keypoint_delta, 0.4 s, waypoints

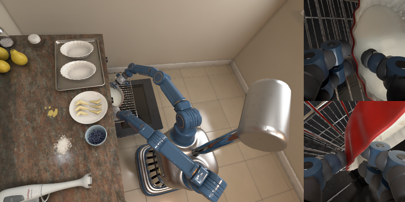R -110 1189 741, -68 63 -37, -7 -56 -83, 14, tips 0 -20 116, 15 16 117, -15 16 117. L -117 1190 499, -65 63 42, -1 -56 83, 11, tips 0 20 116, 15 -13 117, -15 -14 117. Camera 1792, 16 88 45, 98 -17 0

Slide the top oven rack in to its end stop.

R520465512499505508494490494t500495500i500506500m500506500 L514459483500494512500509487t500505500i500489500m500491500
